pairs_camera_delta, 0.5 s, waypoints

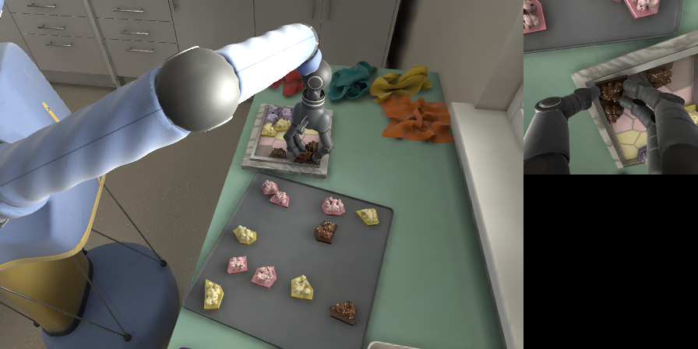R 137 -67 1126, 1 69 73, -84 -39 38, 35, tips 0 -30 176, 15 30 178, -15 27 178. Base. Camera 835, -3 -69 -73

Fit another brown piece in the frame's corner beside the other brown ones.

position x=+0 y=-9 z=-13 rotation rx=-0.1 ry=+0.0 rz=+0.0 grip=+6 thumb thumb_x=+0 thumb_y=-2 thumb_z=+0 index index_x=+0 index_y=+2 index_z=+0 middle middle_x=+0 middle_y=+4 middle_z=+0 | base forward=+0 left=+0 turn_left=+0.0
